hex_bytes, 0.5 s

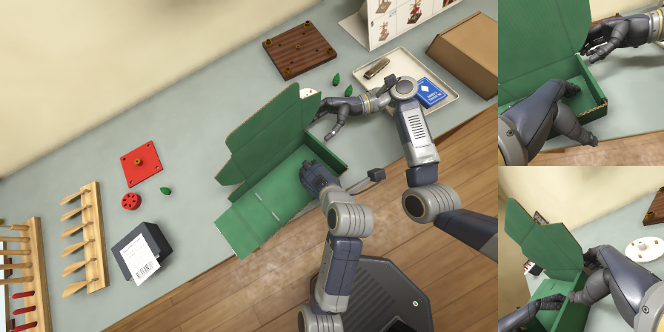R 92 596 332, -67 24 -70, -73 -1 69, 64, tips 15 7 124, 21 86 125, 4 87 125, -12 87 122, -27 88 109. L 113 662 206, 28 93 25, 62 2 -78, 96, tips 15 12 123, 22 -106 124, 4 -106 125, -13 -107 121, -28 -104 102. Base. Camera 1484, -17 92 35, 98 18 0

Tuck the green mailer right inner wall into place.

6BD8038B6A9750473A54680080080080080080080080080080080080080080D803800800800800800800000800800800800800800800800800800800800800800800800800800
